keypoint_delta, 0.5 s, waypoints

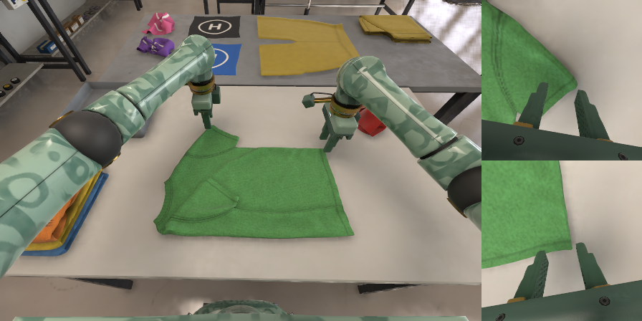R 248 458 399, 0 100 1, 0 -1 100, 38. L -101 450 484, 0 100 7, 0 -7 100, 36. Base. Head 0 54. Camera 515, 0 81 59, 100 0 0

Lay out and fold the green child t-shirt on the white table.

R498540499500500501500500501 L504548512501501500501501500 B500500500
